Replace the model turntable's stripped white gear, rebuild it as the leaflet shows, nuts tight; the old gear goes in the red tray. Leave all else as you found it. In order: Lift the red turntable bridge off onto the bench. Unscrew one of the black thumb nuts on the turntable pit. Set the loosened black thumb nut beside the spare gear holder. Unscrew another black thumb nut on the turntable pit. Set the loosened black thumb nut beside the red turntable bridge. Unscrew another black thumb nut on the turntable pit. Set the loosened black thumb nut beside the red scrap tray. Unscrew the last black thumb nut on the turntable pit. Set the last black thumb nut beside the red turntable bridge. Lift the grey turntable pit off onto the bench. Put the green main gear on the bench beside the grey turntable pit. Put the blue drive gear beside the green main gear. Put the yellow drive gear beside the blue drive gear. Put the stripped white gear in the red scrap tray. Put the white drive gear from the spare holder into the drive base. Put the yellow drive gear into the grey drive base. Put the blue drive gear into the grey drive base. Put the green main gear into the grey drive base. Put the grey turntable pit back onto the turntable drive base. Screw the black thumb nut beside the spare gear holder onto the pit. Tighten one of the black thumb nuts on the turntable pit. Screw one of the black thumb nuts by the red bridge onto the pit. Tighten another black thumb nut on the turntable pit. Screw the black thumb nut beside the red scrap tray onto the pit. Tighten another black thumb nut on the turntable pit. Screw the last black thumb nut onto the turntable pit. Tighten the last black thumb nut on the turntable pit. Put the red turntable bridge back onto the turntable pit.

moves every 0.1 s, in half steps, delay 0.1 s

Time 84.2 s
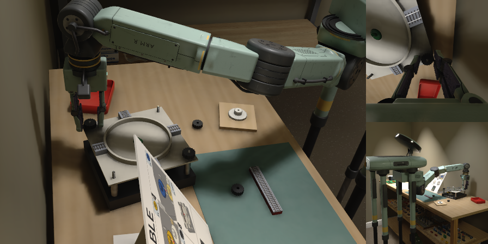C539 R457648432500600500400500499033e546601422

R500498500500614500500
R500500500500614500500
R500502500500612500500
R500500500500612500500
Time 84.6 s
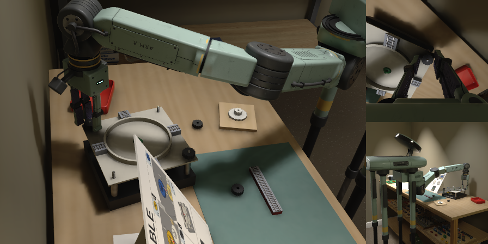C539 R457647432500600500430500571033e546603421

R500500500500612500500
R500500500500612500500
R500500500500612500500
R500500500501614502500
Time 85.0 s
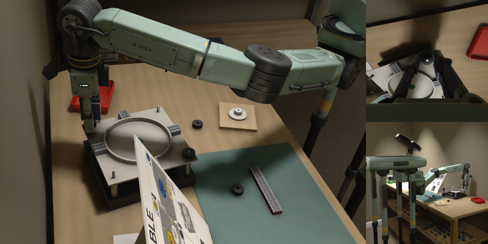C539 R457647432500600500502500600033e545605421

R498500501501614502500
R500500500500614500500
R500500500500612500500
R500500500500612500500
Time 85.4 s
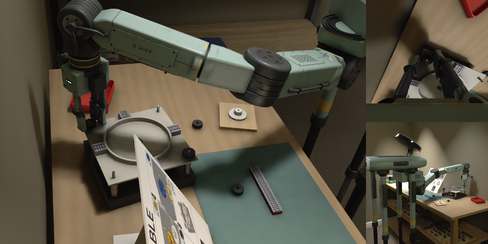C539 R457647432500600500573500568033e545606421

R500500500500614500500
R500500500500616500500
R500500500500614500500
R500500500500612500500
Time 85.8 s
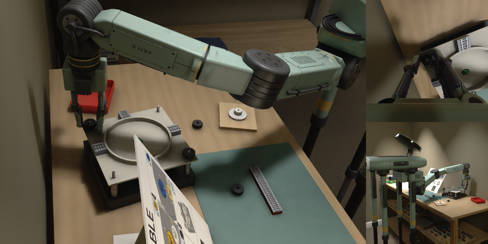C539 R457647432500600500600500494033e544607420

R498500501500612500500
R498500501500612500500
R500500500500614500500
R502500499501608502467
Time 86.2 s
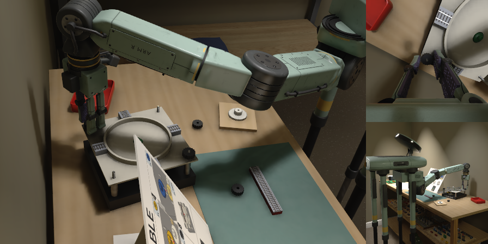C539 R457647432500600500566500425033e544608421

R502500499500580500500
R500500500500538500500
R499500503500474500500
R499500498500418500500
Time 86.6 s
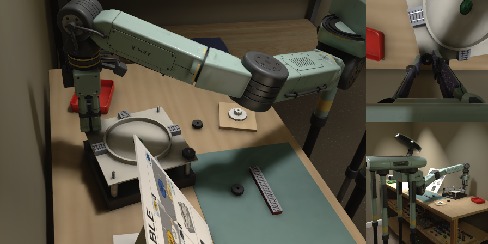C539 R457647432500600500527500404025e544609420

R499500498500388500500
R499500498500382500500
R499500498500382500500
R499500498500382500500
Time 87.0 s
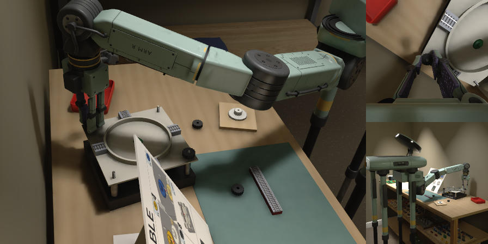C539 R457647432500600500586500449024e544608420

R501500497500382500500
R501502497500380500500
R501502497499382498500
R501502497499382498500
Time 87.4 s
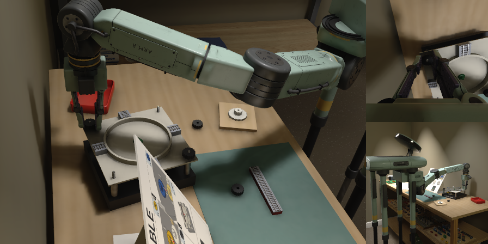C539 R457647432500600500596500529024e545606420

R501502497500380500500
R501502497500382500500
R501502497500382500500e499502498
R502502499502384499500
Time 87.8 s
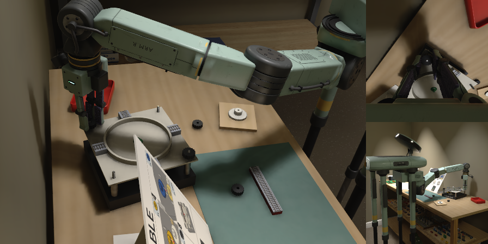C539 R457647432499600500543500590024e545605421

R502502499502382499500
R502502499501380497500
R502502499501382497500
R502502499502382499500
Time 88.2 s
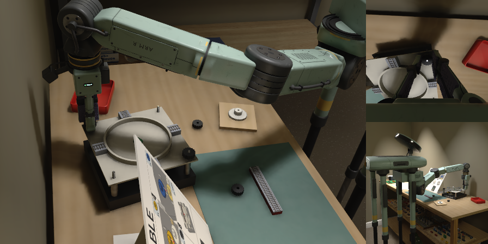C539 R457647432500600500462500592024e545604421

R502502499500384500500
R502502499500384500500
R502502499502382499500
R502502499502380499500
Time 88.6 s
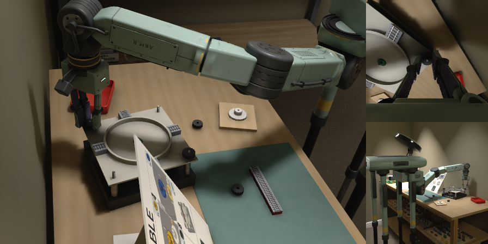C539 R457647432500600500406500535024e546603421

R500502500500382500500
R500502500500380500500
R500502500500384500500
R500502500500390500500
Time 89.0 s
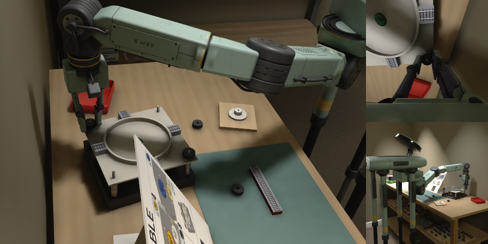C539 R457647432500600500411500454024e546600422

R500502500500428500500
hold
R500502500500496500500
hold
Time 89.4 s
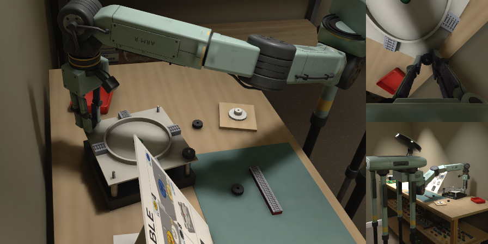C539 R457647432500600500438500421024e546599422

R500502500500502500510
R500502500500510500509
R500502500500526500500
R500500500500560500500
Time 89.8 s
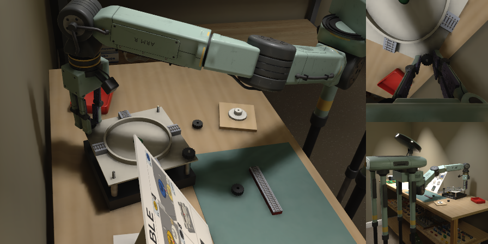C539 R457648432500600500435500424031e546599422

R500500500500594500500
R500500500500610500500
R500500500500612500500
R500500500500614500500
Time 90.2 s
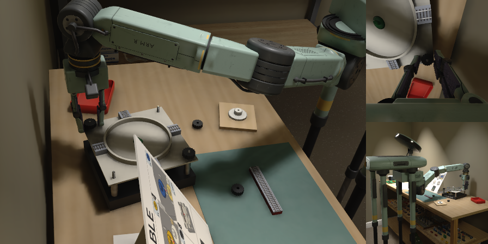C539 R457647432500600500402500478033e546601422

R500500500500614500500
R500500500500614500500
R499500498500612500500
R500500500501614502500
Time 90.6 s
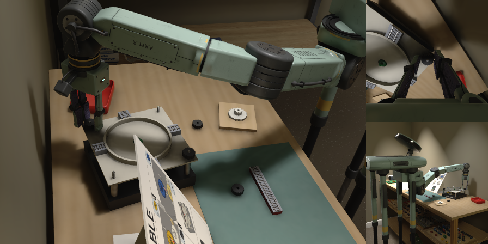C539 R458647431501600500416500555033e546602421

R500500500501616502500
R500500500500612500500
R498500501500612500500
R498502501500612500500
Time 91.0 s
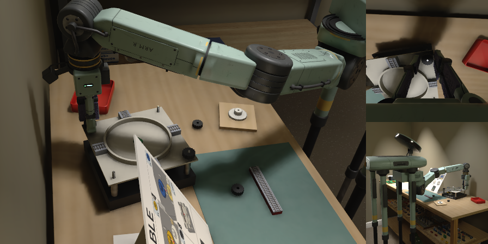C539 R457647432500600500482500598033e545604421

R500500500500612500500
R500500500500612500500
R500500500501614502500
R500500500501614502500
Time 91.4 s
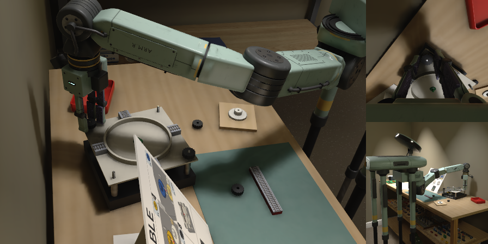C539 R457647432500600500558500582033e545606421

R500500500500614500500
R500500500500614500500
R500500500500612500500
R500500500498614501500
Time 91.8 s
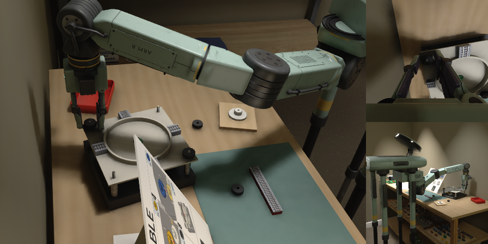C539 R457647432500600501599500515033e545607420

R500500500498614501500
R501500502500614500500
R500500500500614500500
R500500500500612500500
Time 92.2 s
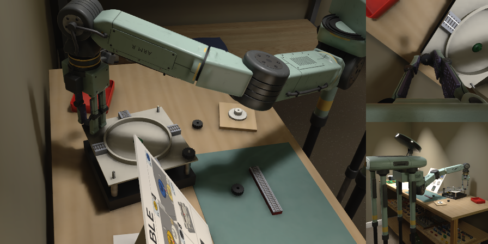C539 R457647432500600500579500439033e544608420

R500500500500608500467
R500500500500580500500
R500500500500540500500
R500500500500472500500
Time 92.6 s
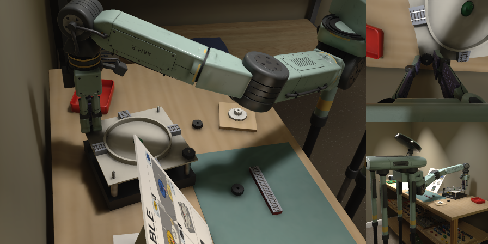C539 R457647432500600500526500403026e544609420

R501500497500416500500
R499500498500388500500
R499500498500382500500
R501500497500382500500
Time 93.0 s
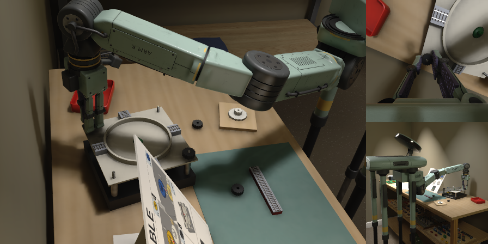C539 R457647432500600500573500432024e544608420

R501500497500380500500
R502500499500380500500
R502500499500382500500
R502500499502382499500
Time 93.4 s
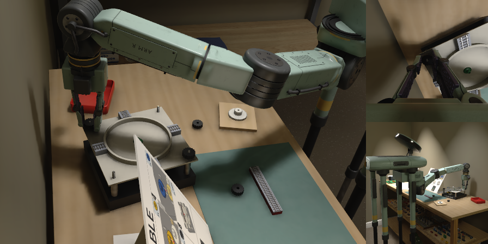C539 R457647432500600500600500509024e545607420

R501500497502382499500
R502500499500384500500e499504498
R502502499499380498500
R502502499500384500500
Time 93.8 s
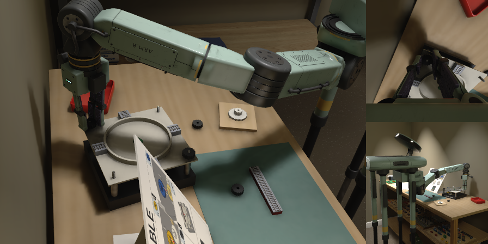C539 R457647432500600500560500580024e545606420

R502502499500382500500
R502502499502382499500
R502502499502384499500
R502502499502384499500
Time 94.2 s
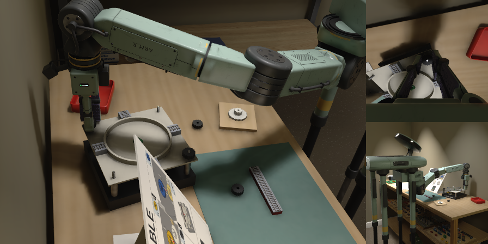C539 R457647432499600500482500598024e545605420

R502502499502382499500
R500502500502380499500
R500502500502384499500
R500502500502384499500
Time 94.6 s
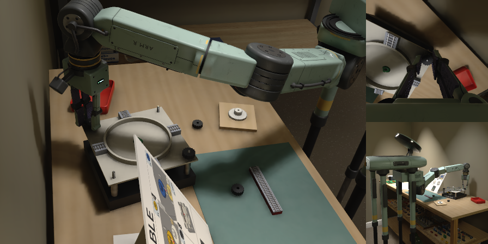C539 R457647432500600500415500553024e545603421

R500502500500382500500
R500502500500382500500
R500502500500382500500
R500502500500382500500
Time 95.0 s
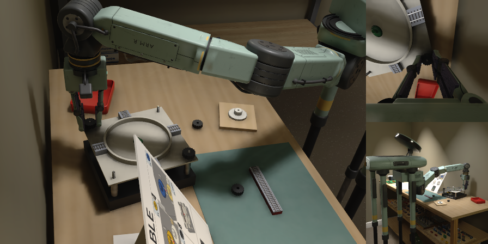C539 R457647432500600500404500473024e546601421

R500502500500390500500
R500502500500428500500
R499502498500470500500
hold
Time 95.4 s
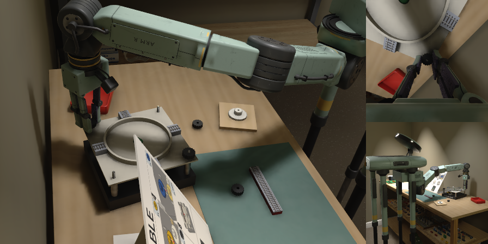C539 R457647432500600500437500422024e546599422

hold
R502502499500510500510
R502502499500526500509
R500502500500560500500
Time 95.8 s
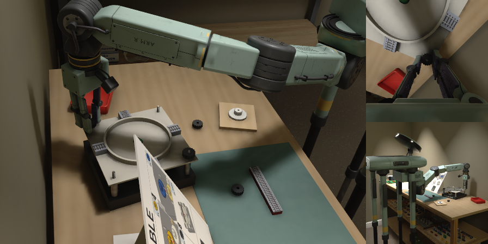C539 R458647432500600500435500424026e546599422

R498500501500592500500
R500500500500610500500
R500500500500616500500
R500498500500614500500
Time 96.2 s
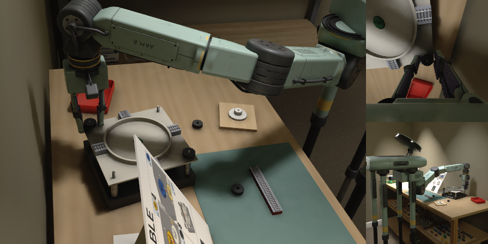C539 R458648431500600500402500478033e546601421

R500500500500612500500
R500500500500612500500
R500500500501612502500
R500500500501614502500
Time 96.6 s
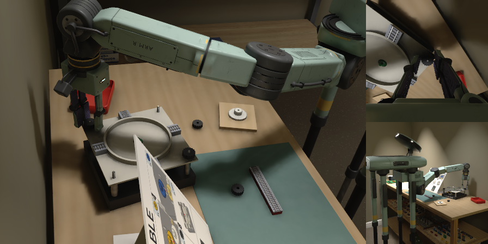C539 R457647432501600500417500555033e545603421

R499500498500614500500
R498500501500614500500
R498500501500614500500
R500502500500614500500
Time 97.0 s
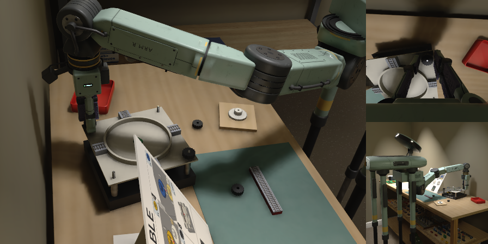C539 R457647432500600500481500598033e545604421

R500500500500614500500
R500500500501614502500
R500500500501614502500
R500500500500612500500
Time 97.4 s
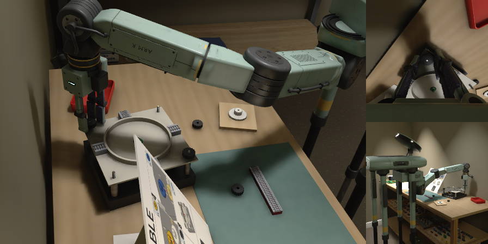C539 R457647431500600500558500581033e545606420

R501500502500612500500
R501500502500612500500
R500500500500614500500
R500500500500616500500
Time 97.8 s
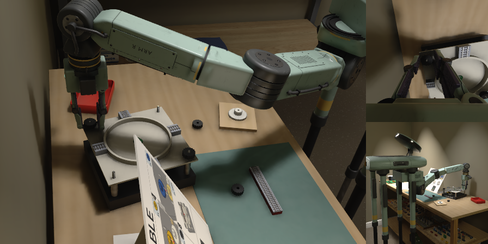C539 R457647432500600500599500514033e545607420

R500500500500612500500
R500500500500612500500
R500500500501614502500
R500500500501614502500
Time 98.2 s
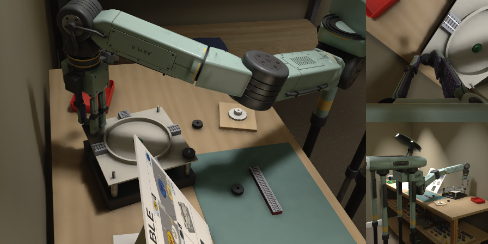C539 R457647432500600500579500439033e544608420

R500500500500606500467
R500500500498580501500
R500502500500540500500
R500500500500474500500
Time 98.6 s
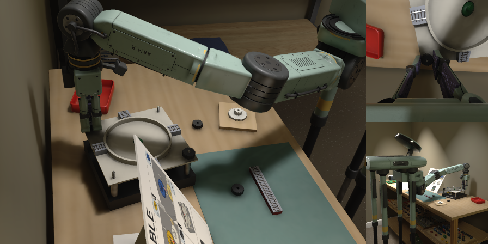C539 R457647432500600500526500404025e544609420

R499500498499418498500
R499500498500388500500
R501500497500382500500
R501500497500382500500
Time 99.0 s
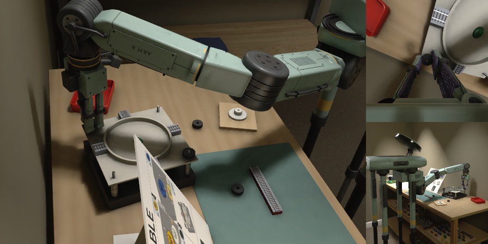C539 R457647432500600500574500433024e544608420

R501500497500384500500
R501500497499382498500
R501500497499380498500
R501500497500382500500
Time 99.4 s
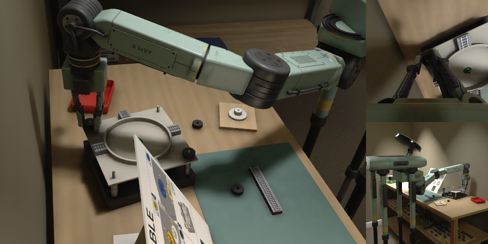C539 R457647432500600500600500509024e545607420

R502500499500382500500
R502500499499384498500
R502500499500380500500e500500500
R502500499500382500500
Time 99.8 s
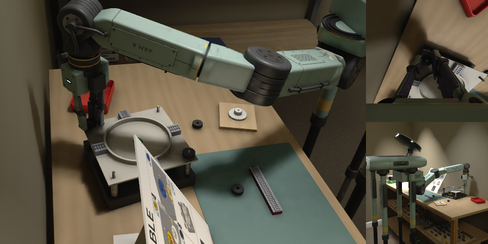C539 R457647432500600500560500580024e545605420

R502500499502384499500
R502502499502384499500
R502502499502380499500
R500502500500382500500
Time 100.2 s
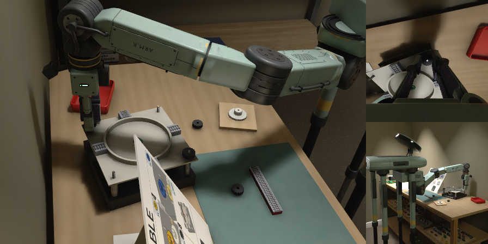C539 R457647432499600500482500598024e545605420

R500502500499382498500
R500502500499384498500
R500502500500382500500
R500502500500382500500
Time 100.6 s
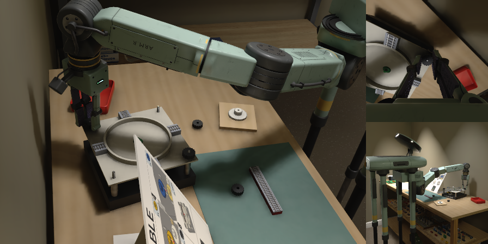C539 R457647431500600500415500553024e545603421

R500502500500382500500
R500502500500384500500
R500502500500382500500
R500502500500382500500
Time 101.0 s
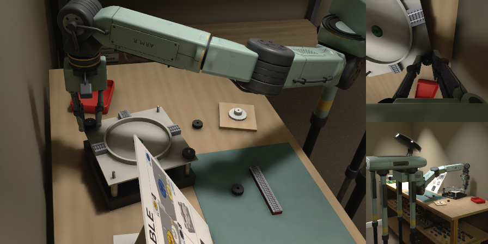C539 R457647432500600500404500473024e546601422

R500500500500390500500
R500498500500430500500
R500496500500470500500
R500494500
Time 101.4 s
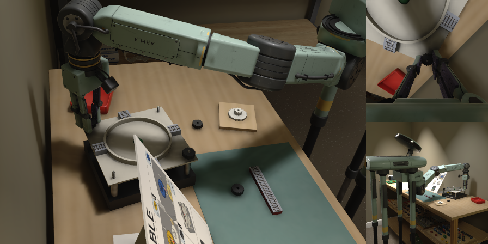C539 R457647432500600500438500422024e546599422

hold
hold
hold
R500486500
R500470500500504500500
